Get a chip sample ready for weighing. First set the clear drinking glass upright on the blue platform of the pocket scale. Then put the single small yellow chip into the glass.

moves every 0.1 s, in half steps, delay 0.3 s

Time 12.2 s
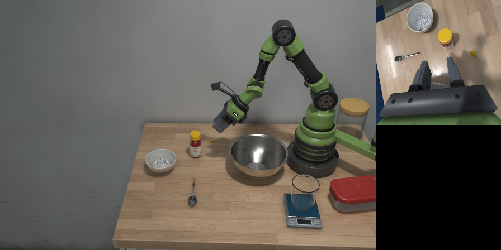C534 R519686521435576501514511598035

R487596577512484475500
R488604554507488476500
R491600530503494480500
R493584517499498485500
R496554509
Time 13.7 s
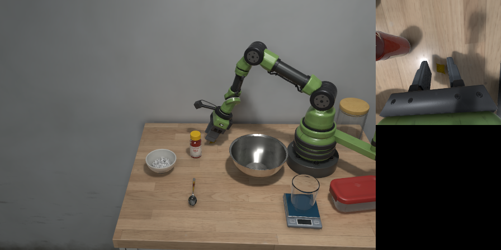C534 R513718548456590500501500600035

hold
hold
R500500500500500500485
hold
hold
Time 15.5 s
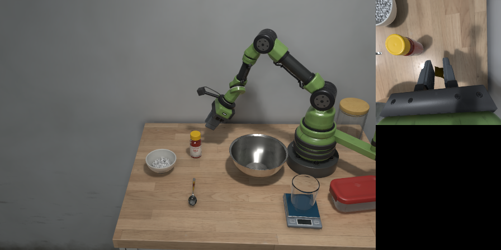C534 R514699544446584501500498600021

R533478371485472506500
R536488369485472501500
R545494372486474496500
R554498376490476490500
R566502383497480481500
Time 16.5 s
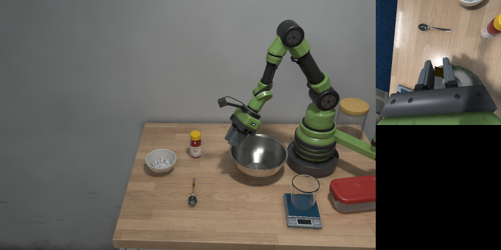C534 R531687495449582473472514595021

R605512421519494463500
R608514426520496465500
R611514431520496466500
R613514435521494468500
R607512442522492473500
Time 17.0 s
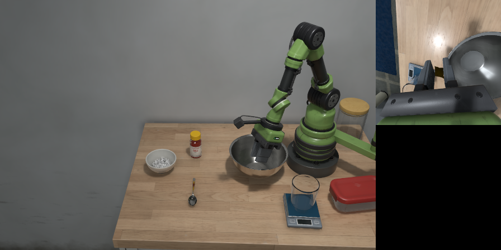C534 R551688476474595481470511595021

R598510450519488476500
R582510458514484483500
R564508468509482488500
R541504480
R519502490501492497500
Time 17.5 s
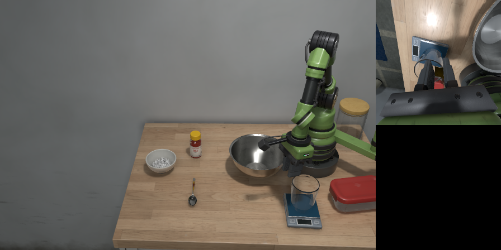C534 R573691462495600496467502595021

hold
hold
hold
R500520500
R500540500
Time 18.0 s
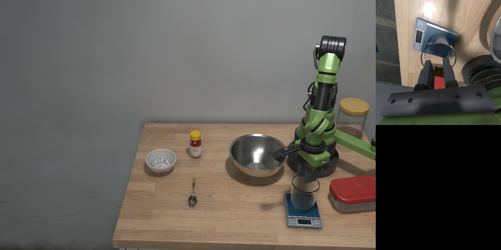C534 R582691458500600500460500592021

R500558500
R500562500
R500564500
R500560500
R500552500
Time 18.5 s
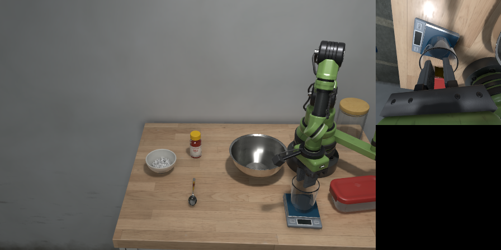C534 R582697458500600500459500591021

R500540500
R500524500
hold
hold
hold
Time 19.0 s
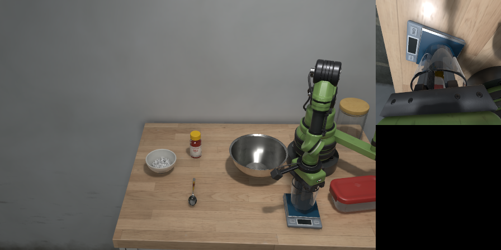C534 R582708458500600500459500591021

R500500500500500500503
hold
R500496500
R500476500
R500448500
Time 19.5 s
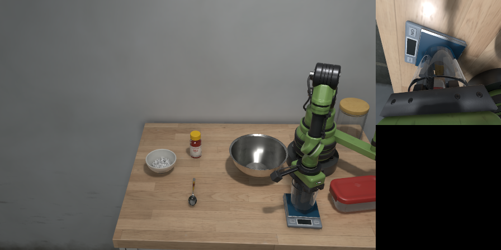C534 R582711458500600500459500591024

R500414500
R500392500499500503500
R497386499494500514500
R496390497489500526540
R494398497485500535540
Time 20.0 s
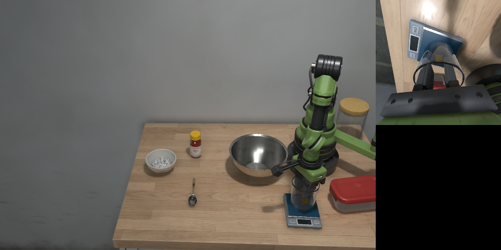C534 R582705458500600500459500591024

R492402498484502538540
R492408498485502535538
R494418497487500530500
R496446497493500520500
hold
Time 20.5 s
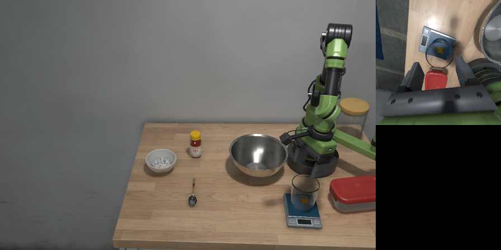C534 R581680458482598492459500591074

R497492499499500503500
R500498500
hold
hold
hold
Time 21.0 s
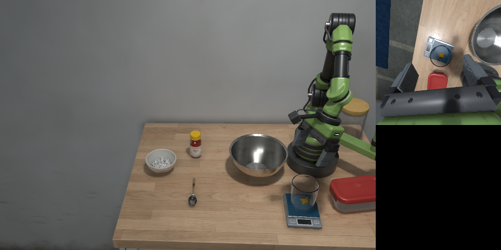C534 R580669457469594486460500591094

hold
hold
hold
hold
hold
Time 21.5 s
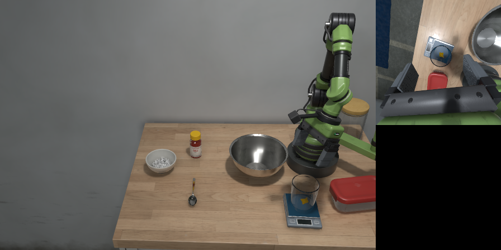C534 R580669457469594486459500591094

hold
hold
hold
hold
hold
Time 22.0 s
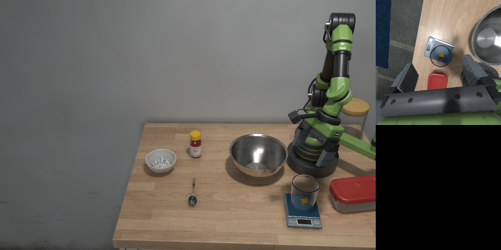C534 R580669457469594486459500591094

done
